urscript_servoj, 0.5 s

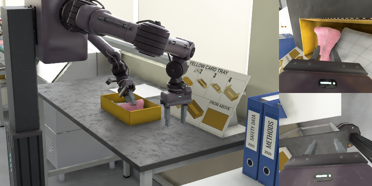R joints 67 70 -86 111 -75 -13 38, 394 -318 961, 0 0 -100, -100 -1 0, 59. L joints 69 51 -116 70 -25 38 -57, 488 245 854, 3 -67 -74, -5 74 -67, 36. Torso joints 861. Base. Camera -441 -1641 1523, 44 85 -28, 89 -46 0
servoj([1.1764, 1.2272, -1.5096, 1.9312, -1.3175, -0.2329, 0.6643]) # right
rq_move(119) # right
servoj([1.1956, 0.8955, -2.0170, 1.2165, -0.4310, 0.6637, -1.0003]) # left
rq_move(171) # left
set_torso([0.861])
set_base([0.000, 0.000, 0.0000])

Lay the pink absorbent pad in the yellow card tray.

servoj([1.3177, 1.0133, -2.0390, 1.3191, -0.5312, 0.6791, -1.0374]) # left
rq_move(164) # left
set_base([0.000, 0.000, 0.0001])
